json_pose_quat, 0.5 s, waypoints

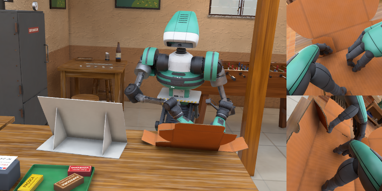R 483 131 795, 2 3 -100, 10 99 3, 92, tips 14 -10 124, 20 95 127, 4 99 124, -12 101 122, -28 99 105. L 487 234 811, 10 -43 -90, -99 -17 -3, 96, tips 15 7 122, 21 -111 119, 4 -114 119, -13 -120 113, -28 -116 93. Base. Camera 2090 284 1461, -93 -24 -26, -26 96 4
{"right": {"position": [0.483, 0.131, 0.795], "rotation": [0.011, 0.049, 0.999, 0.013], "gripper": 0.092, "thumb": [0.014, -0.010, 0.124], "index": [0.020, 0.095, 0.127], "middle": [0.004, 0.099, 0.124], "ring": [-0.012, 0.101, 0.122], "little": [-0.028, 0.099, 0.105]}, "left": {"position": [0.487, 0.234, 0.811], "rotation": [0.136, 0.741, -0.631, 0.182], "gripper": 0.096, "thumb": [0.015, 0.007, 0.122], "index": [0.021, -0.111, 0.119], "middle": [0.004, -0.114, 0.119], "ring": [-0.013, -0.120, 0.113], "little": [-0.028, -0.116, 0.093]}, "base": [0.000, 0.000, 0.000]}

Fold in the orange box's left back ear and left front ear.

{"right": {"position": [0.483, 0.128, 0.779], "rotation": [0.006, 0.049, 0.999, 0.007], "gripper": 0.077, "thumb": [0.015, -0.004, 0.125], "index": [0.021, 0.099, 0.126], "middle": [0.004, 0.099, 0.125], "little": [-0.028, 0.101, 0.105]}, "left": {"position": [0.488, 0.235, 0.809], "rotation": [0.138, 0.741, -0.631, 0.181], "thumb": [0.015, 0.023, 0.117], "index": [0.021, -0.118, 0.117], "middle": [0.004, -0.118, 0.117], "little": [-0.028, -0.117, 0.093]}}
